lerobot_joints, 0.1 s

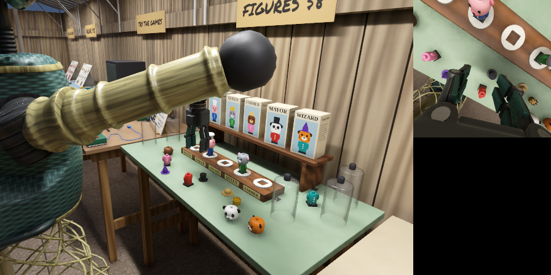R joints 116 40 67 121 104 75 56, 608 -85 134, 1 1 -100, 33 -94 0, 57. Torso joints 541. Base. Camera 93 -955 505, 51 80 -32, 85 -53 2
{"j1.pos": 115.8, "j2.pos": 39.9, "j3.pos": 67.0, "j4.pos": 121.1, "j5.pos": 103.9, "j6.pos": 74.8, "j7.pos": 56.3, "grip.pos": 51, "t1.pos": 541.4, "forward.pos": 0.0, "left.pos": 0.0, "turn_left.pos": 0.0}

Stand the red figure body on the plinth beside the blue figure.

{"j1.pos": 115.1, "j2.pos": 44.1, "j3.pos": 65.4, "j4.pos": 127.1, "j5.pos": 100.8, "j6.pos": 74.1, "j7.pos": 58.3, "grip.pos": 51, "t1.pos": 541.5, "forward.pos": 0.0, "left.pos": 0.0, "turn_left.pos": 0.0}
